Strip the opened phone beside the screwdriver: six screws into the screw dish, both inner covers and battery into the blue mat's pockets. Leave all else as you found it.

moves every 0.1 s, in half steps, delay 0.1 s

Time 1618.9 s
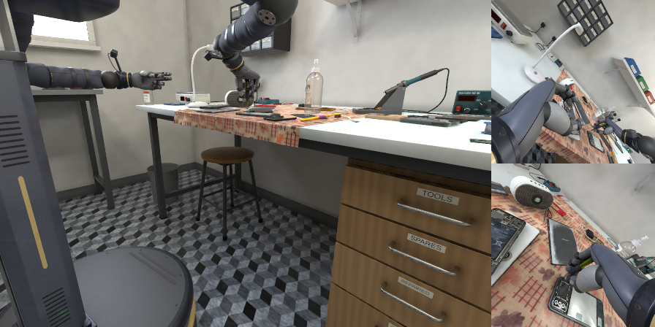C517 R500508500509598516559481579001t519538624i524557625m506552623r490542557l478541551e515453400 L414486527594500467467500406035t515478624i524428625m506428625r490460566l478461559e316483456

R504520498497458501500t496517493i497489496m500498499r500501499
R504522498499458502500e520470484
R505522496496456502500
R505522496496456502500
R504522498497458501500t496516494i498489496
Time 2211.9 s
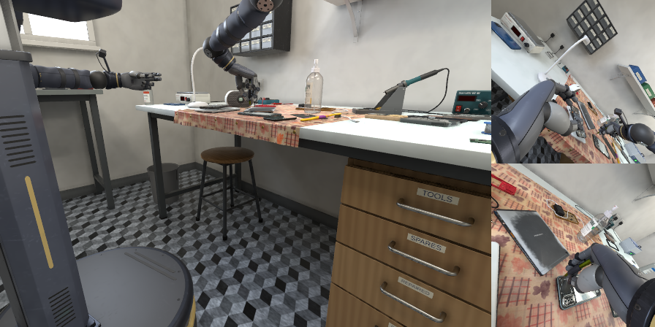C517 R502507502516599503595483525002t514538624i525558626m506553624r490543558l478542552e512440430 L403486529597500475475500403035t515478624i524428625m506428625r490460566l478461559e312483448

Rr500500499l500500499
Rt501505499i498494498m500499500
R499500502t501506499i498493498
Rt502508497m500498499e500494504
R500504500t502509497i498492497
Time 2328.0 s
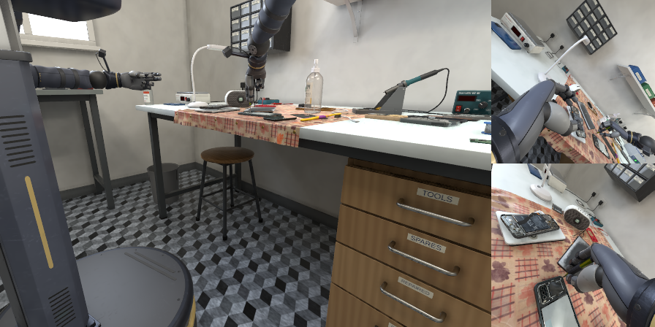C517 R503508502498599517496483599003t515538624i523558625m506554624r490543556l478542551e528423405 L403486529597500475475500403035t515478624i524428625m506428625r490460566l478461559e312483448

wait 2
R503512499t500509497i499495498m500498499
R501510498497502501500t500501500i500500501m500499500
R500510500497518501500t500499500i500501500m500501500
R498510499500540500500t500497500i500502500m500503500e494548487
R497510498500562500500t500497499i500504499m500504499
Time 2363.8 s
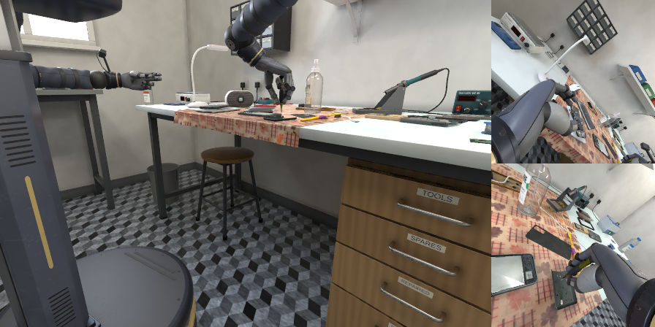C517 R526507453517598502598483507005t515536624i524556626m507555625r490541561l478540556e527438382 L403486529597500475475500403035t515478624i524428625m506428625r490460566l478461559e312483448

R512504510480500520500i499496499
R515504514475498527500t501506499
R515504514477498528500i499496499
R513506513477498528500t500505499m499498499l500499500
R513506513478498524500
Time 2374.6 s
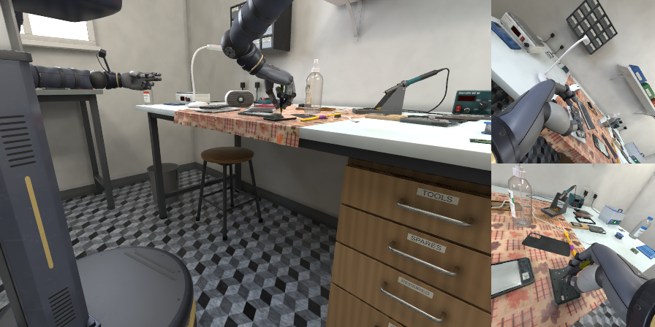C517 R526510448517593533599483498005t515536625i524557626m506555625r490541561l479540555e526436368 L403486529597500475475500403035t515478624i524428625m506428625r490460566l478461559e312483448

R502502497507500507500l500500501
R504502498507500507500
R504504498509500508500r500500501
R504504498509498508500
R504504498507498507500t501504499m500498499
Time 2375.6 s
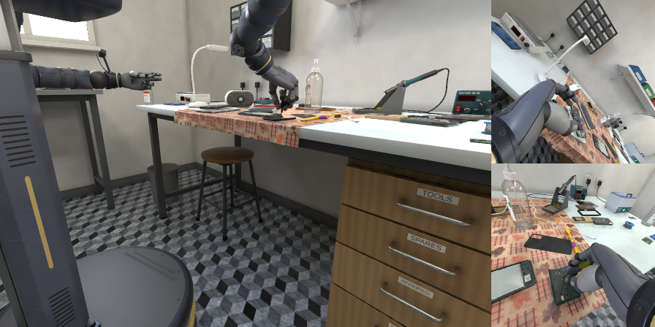C517 R527511447506589544600494497005t515536625i524557626m506555625r490541562l478540556e525431361 L403486529597500475475500403035t515478624i524428625m506428625r490460566l478461559e312483448

Rt500504499
Rt500503499m500499500r500500501
Rl501500501
Rt500502499i500497499r500500502
Rl501500502
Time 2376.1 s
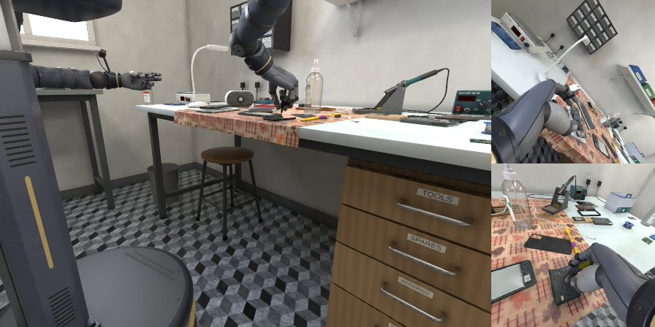C517 R527511447506589544600494497005t515536625i524557626m506555625r490541562l479540556e525431361 L403486529597500475475500403035t515478624i524428625m506428625r490460566l478461559e312483448

hold
Rt501505499i499496499m500498499
Rt501508498i498495498m500497498r500500498l500500498
Rr500500497
hold
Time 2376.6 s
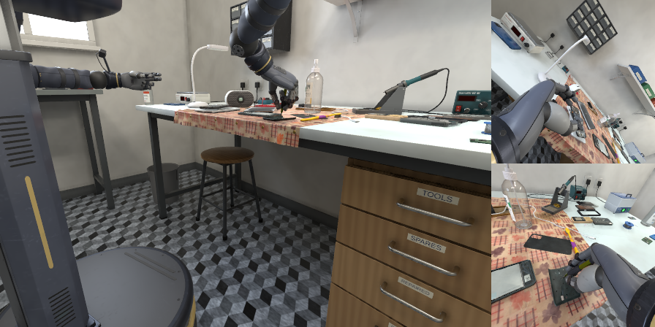C517 R527511447506590544600494497004t515536624i524556626m506554625r490541562l479540556e525431361 L403486529597500475475500403035t515478624i524428625m506428625r490460566l478461559e312483448

Rr500500497l500501498
Rt501508497i499494498m500497499l500501498
Rt501509497r500501497l500501498
Rt501507498i499495498l500501498
R499500502
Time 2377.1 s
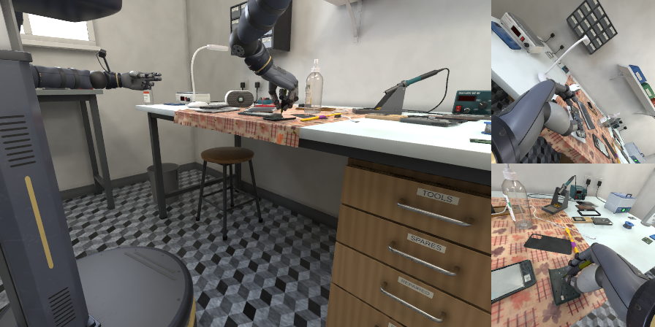C517 R527511447506590544600494497004t515537624i524557626m506554625r490541558l478541553e525431361 L403486529597500475475500403035t515478624i524428625m506428625r490460566l478461559e312483448

R498500503
R497500505t501508498
R498498506i499494499r499501500
R498494506494498498500
R497490508488498497500
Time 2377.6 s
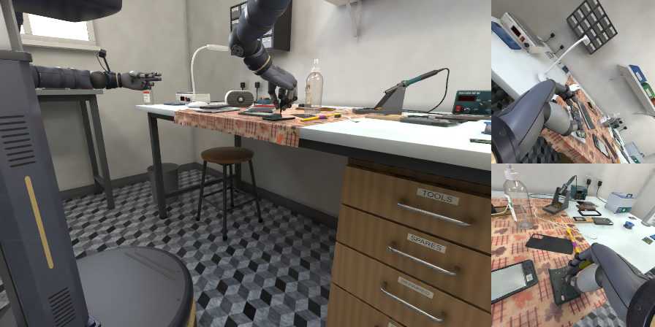C517 R526510448506590543600494498004t515536624i525556626m506554625r490542557l478541552e525432362 L403486529597500475475500403035t515478624i524428625m506428625r490460566l478461559e312483448

R496486509483500496500t501506498i499496498m500498499
R497486512480498494500t501505498r500499501l501499501
R497486512478498493500r500499502l501499502e508502536
R499486513478498493500t501505499
R499492509486498496500t501507498
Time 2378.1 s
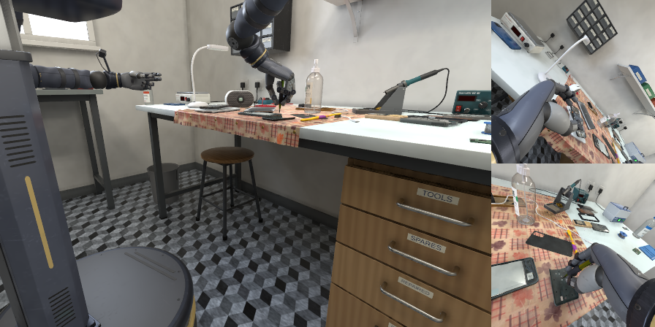C517 R525507450510596527599489501004t515536624i525556626m506554625r490542559l478541553e527433369 L403486529597500475475500403035t515478624i524428625m506428625r490460566l478461559e312483448

Rt501510497i498495498m500497498r500500499
Rt501509497r500501498l500501498
hold
Rt502509497i499494498r500501498
Rt502510497i499493498m500496498l500500499
Rt502511497m499495498r500501499
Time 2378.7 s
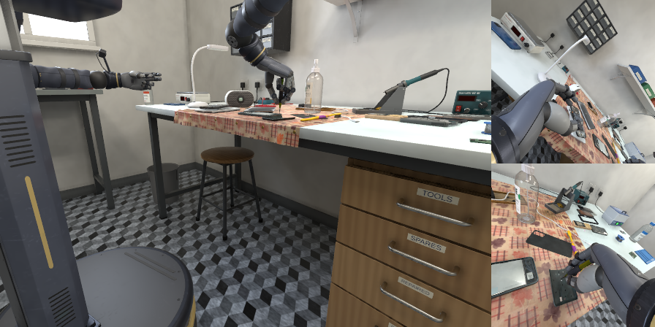C517 R525507451511597523599488502004t515536624i524557626m506554625r490542557l478541552e527433372 L403486529597500475475500403035t515478624i524428625m506428625r490460566l478461559e312483448

Ri498493498
Rt501510497r500500499
Rt501509497i498494498m500497499r500500499
Rt501507498i499495498m501499500
Rt501506498r500500501
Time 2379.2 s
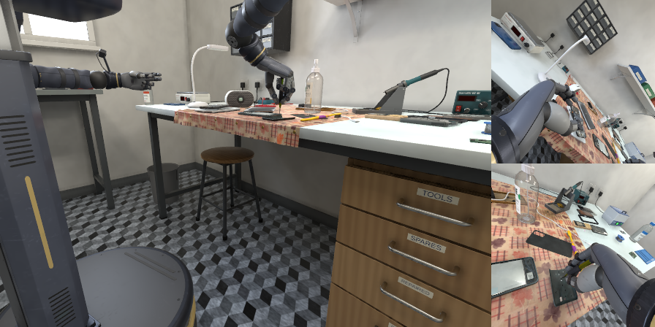C517 R525507451511597523599488502003t515537624i524557626m505553624r490543556l478541551e527433372 L403486529597500475475500403035t515478624i524428625m506428625r490460566l478461559e312483448

Rt501505499i499496499r500499502l501500501
R499498502t501504499m500499500l501499502
R494490510498496499500r500499502l501499502
R486484522497488498500r500499502l501499502
R477488540496478495500t500504499m500500499r500499502
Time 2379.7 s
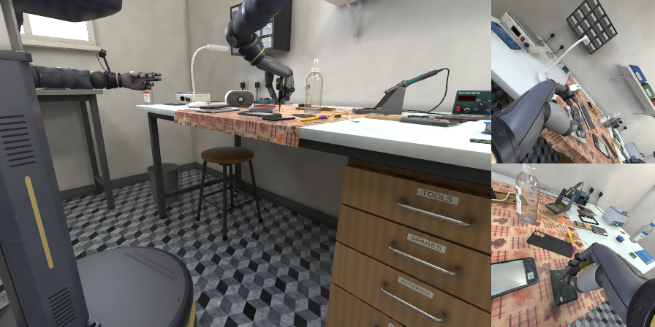C517 R525506451511597523599488503004t515536625i525557626m506554625r490542558l478540553e527434372 L403486529597500475475500403035t515478624i524428625m506428625r490460566l478461559e312483448

R466494557494470494500t500503499i499497499r500500502l500500502
R462498563492468495500m500501500r500500502l500500502
R461500565492466495500t500502499r500500502l500500502
R462500563494466494500t501504499m500499500
R462498563494466494500t501506498i499496498e497506548
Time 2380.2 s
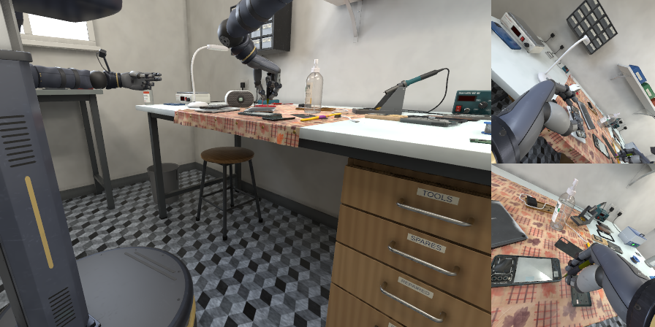C517 R516504466510598520594484531005t515536624i525557626m506555625r490541562l478540556e527437383 L403486529597500476476500403035t515478624i524428625m506428625r490460566l478461559e312483448

R462498563494464494500r500500499l501500499e497498553
R462500563492464495500
R462500563492466495500t501507498i498495499m500497499r500500498
R459498564494466494500t501509497i498494498m500496498r500501497l500501498
R459498564494466494500t501510497i498493498
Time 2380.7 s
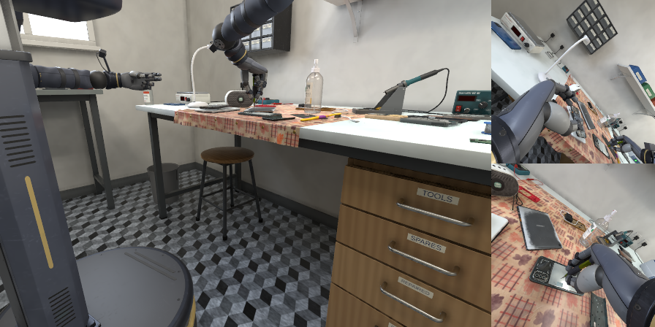C517 R505504484510598516577483561004t515536624i525557626m506554625r490541561l479540555e526438397 L403486529597500475475500403035t515478624i524428625m506428625r490460566l478461559e312483448

R464500560493468496500r500501497l500501498
R475506543495476497500t501509498i499494498m500498499r500501497l500501498e492498535
R486514522498488499500e494500520
R494512506500496500500t501508498i499495498l500501498e497500508
Rt501506498l500500499
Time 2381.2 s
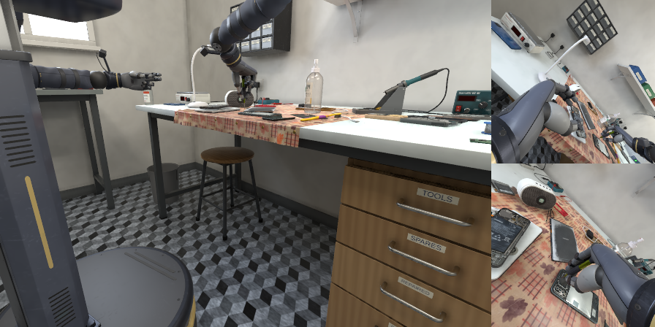C517 R497506497510599513559483579004t515536624i525556626m507554625r490543557l478541552e523439408 L403486529597500476476500403035t515478624i524428625m506428625r490460566l478461559e312483448

Rt501505499i499496499m499499500r500499501l501499501
Rr500499503l501499502
Rl501499503
Rt501504499i499496499r500500502
Rt501503499i499497499r500499502l500499502
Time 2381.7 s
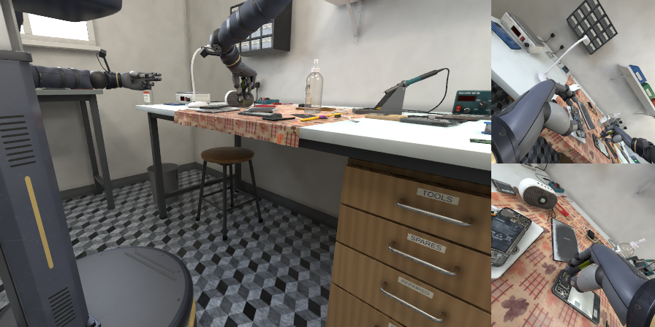C517 R497506497510599513559483579004t515536625i525557626m506555625r490542559l479541553e523439408 L403486529597500475475500403035t515478624i524428625m506428625r490460566l478461559e312483448

Rr500499502l500499502
Rt501502499m501500500r500499503
Rl500500502
hold
Rr500500501
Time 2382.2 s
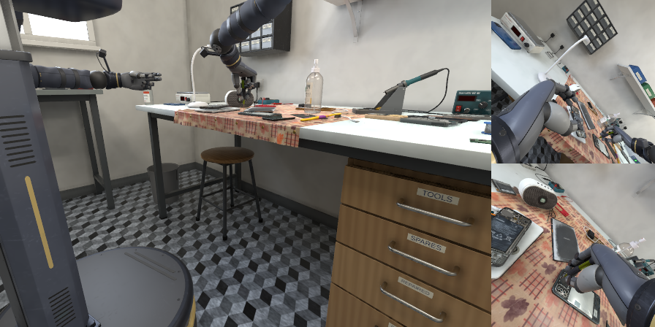C517 R497506497510599514559483579005t515535625i525557626m506555625r491541562l479539556e523439408 L403486529597500475475500403035t515478624i524428625m506428625r490460566l478461559e312483448

Rt500504499
Rt501505499i499496499m500499499
R501504498500510500500r499500499l501500499
R503508499501518498500
R501508498499514497500i499497499
